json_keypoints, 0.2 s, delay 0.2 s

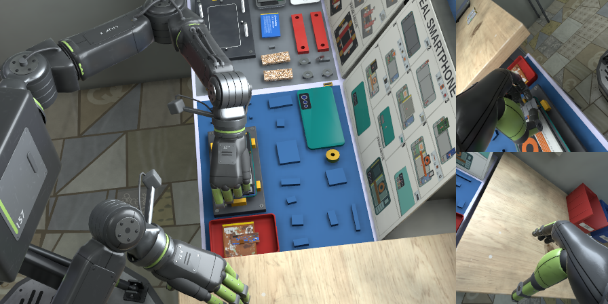R 491 -155 175, 0 0 -100, 100 0 0, 96, tips 15 -12 123, 21 106 124, 4 106 125, -13 107 122, -28 104 102. L 447 132 23, 0 4 -100, -11 99 4, 7, tips 18 -31 106, 18 -62 107, 7 -44 71, -10 -40 63, -21 -39 57. Base. Camera 740 -680 1264, -20 58 -79, 97 20 -9
{"right": {"points": [491.3, -154.6, 294.6, 433.2, -154.9, 174.6, 549.2, -155.1, 174.5], "thumb": [14.9, -12.0, 123.1], "index": [21.1, 105.6, 124.2], "middle": [3.9, 106.3, 125.3], "ring": [-12.5, 106.7, 121.6], "little": [-28.2, 104.4, 102.2]}, "left": {"points": [447.4, 126.7, 142.7, 445.6, 145.3, 23.4, 448.5, 118.8, 22.3], "thumb": [17.8, -31.2, 106.0], "index": [18.3, -62.0, 107.4], "middle": [6.6, -43.7, 71.1], "ring": [-10.0, -40.3, 63.0], "little": [-21.4, -39.3, 56.8]}, "base": [0.0, 0.0, 0.000]}

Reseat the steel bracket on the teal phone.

{"right": {"points": [491.1, -154.3, 294.6, 433.1, -154.8, 174.6, 549.1, -154.9, 174.7]}, "left": {"points": [447.4, 127.9, 148.3, 445.9, 143.2, 28.8, 448.1, 123.3, 27.9], "thumb": [17.8, -33.3, 104.9], "index": [19.0, -57.4, 105.6], "middle": [6.6, -43.7, 68.8], "ring": [-10.0, -41.3, 61.3], "little": [-21.4, -40.3, 55.5]}, "base": [0.0, 0.2, 0.000]}
